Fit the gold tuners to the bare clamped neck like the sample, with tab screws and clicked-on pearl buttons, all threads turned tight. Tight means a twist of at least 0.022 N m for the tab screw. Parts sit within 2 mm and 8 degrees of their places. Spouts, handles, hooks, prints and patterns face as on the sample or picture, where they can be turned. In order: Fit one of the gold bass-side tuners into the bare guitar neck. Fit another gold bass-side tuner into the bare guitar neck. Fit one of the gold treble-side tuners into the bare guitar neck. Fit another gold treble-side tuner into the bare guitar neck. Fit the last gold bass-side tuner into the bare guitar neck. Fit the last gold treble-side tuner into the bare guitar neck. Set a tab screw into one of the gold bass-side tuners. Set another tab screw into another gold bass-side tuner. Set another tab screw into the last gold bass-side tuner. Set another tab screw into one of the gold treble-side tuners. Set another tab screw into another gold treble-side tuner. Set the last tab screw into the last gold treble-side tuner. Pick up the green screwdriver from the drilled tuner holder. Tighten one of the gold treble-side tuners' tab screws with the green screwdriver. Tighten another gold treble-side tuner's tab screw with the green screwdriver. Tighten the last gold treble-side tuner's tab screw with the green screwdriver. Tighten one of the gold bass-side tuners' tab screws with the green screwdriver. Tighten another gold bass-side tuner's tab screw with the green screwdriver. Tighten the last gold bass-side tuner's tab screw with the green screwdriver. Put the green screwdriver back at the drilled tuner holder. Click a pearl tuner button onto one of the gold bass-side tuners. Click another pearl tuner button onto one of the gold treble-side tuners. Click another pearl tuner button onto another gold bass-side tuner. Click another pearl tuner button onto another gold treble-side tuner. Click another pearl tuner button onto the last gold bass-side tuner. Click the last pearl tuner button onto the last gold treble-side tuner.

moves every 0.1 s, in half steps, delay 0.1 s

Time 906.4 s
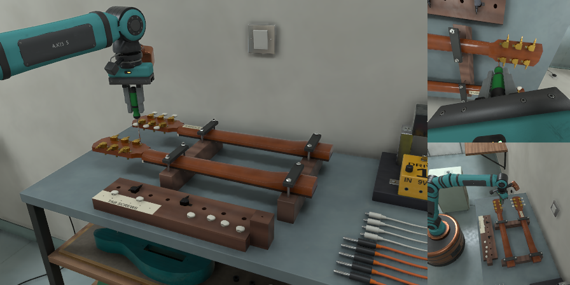C525 R444590503499600500405499531020

R496500498499630499500
R496500498499630499500
R496500498499632499500
R497500497499632499500
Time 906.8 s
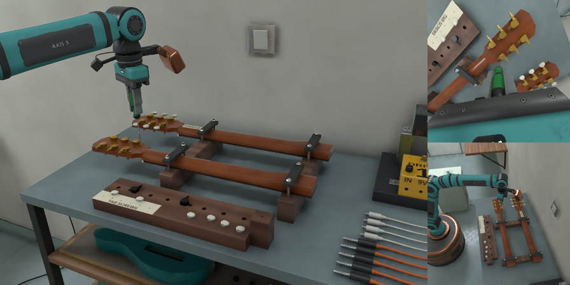C525 R444590503500600500459500591020

R497500497497630500500
R497500497499630501500
R496500498499630501500
R496500498497630500500
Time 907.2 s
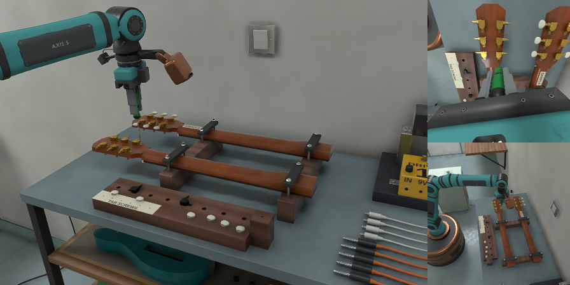C525 R444590502500600500540500592020

R496500498497630500500
R496500498499630501500
R496500498499630501500
R496500498499628501500
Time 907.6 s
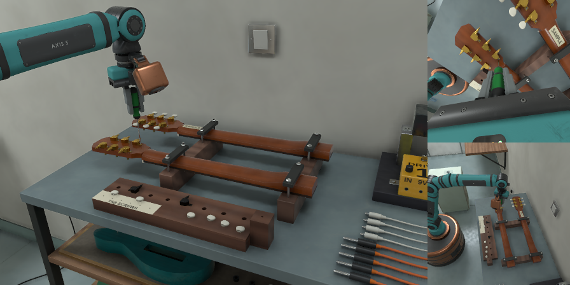C525 R444590502500600500595500533020

R497500500499616501500
R497500500500598503500
R497494500501562501500
R496488498500524500500
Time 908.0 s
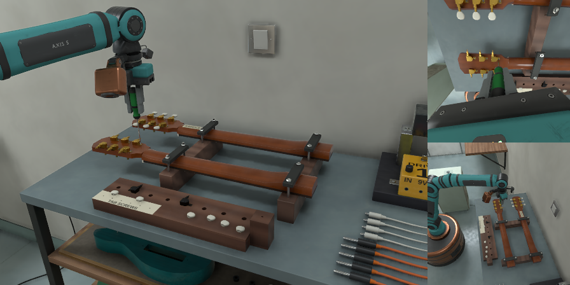C525 R444590503499600500596500471020

R496488498500476500500
R496490498500436500500
R499496499500404500500
R499496499500384500500
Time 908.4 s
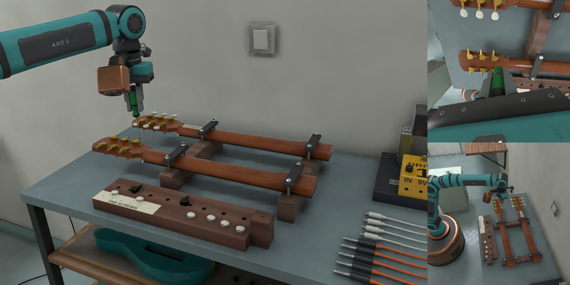C525 R443589502499600500600501502020

R499496499500376500500
R497496500501372499500
R497498500501372499500
R496496498501370499500
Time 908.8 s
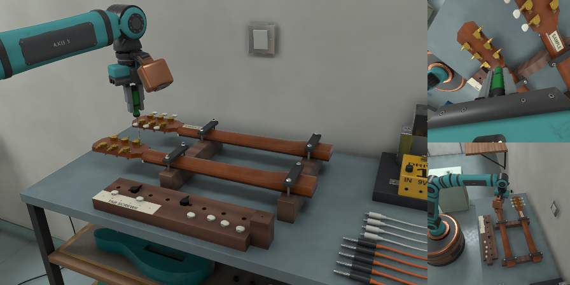C525 R444589503499600499567501574020

R497498500501370499500
R497496500501370499500
R497498500501372499500
R497496500500372500500
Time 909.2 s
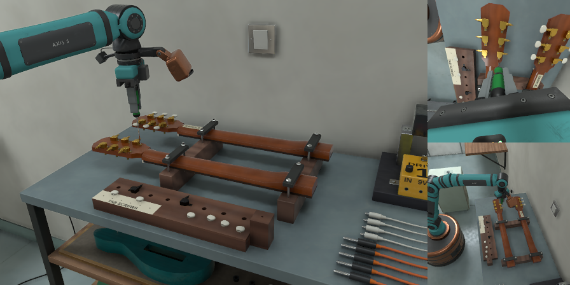C525 R444589503500600499490501600020

R497498500500372500500
R497498500500370500500
R496496498500370500500
R496496498501370501500
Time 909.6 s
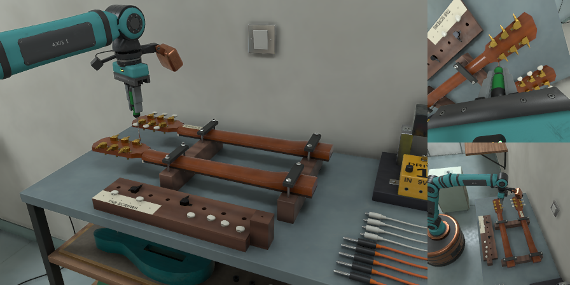C525 R444589503501600499420501560020

R496496498501372501500
R497498500501372501500
R497496500500372500500
R497498500500370500500
